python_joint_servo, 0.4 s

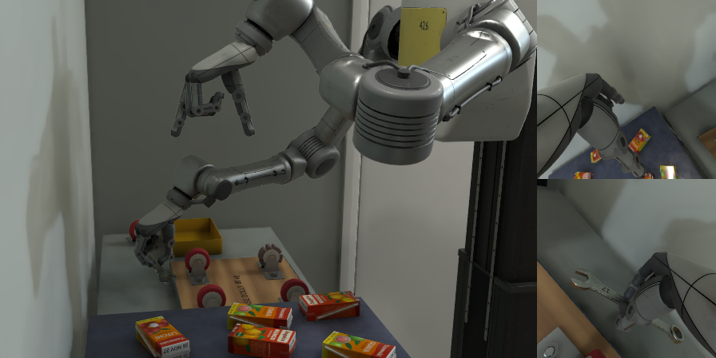R joints 18 30 -33 91 23 -53 18, 640 -244 860, 2 -1 -100, 94 33 1, 2, tips 18 38 122, 18 65 124, 7 49 68, -11 46 60. L joints 56 56 -44 139 51 -103 79, 557 176 1252, 0 0 -100, -100 0 0, 73, tips 9 10 133, 16 -110 135, 7 -47 80, -11 -43 72. Torso joints 909. Base. Camera 688 1297 1445, -19 -95 -24, -98 19 2
right.servo_j([0.308, 0.520, -0.572, 1.580, 0.397, -0.925, 0.314])
right.gripper.move(0.002)
right.move_thumb(0.018, 0.038, 0.122)
right.move_index(0.018, 0.065, 0.124)
right.move_middle(0.007, 0.049, 0.068)
right.move_ring(-0.011, 0.046, 0.060)
left.servo_j([0.974, 0.976, -0.760, 2.434, 0.887, -1.805, 1.381])
left.gripper.move(0.073)
left.move_thumb(0.009, 0.010, 0.133)
left.move_index(0.016, -0.110, 0.135)
left.move_middle(0.007, -0.047, 0.080)
left.move_ring(-0.011, -0.043, 0.072)
torso.move(0.909)
base.move(0.000, 0.000, 0.000)

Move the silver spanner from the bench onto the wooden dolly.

right.servo_j([0.362, 0.667, -0.668, 1.658, 0.736, -0.861, 0.004])
right.gripper.move(0.000)
right.move_thumb(0.017, 0.043, 0.121)
right.move_index(0.019, 0.059, 0.121)
right.move_middle(0.007, 0.049, 0.069)
left.move_index(0.017, -0.112, 0.135)
left.move_middle(0.007, -0.047, 0.081)
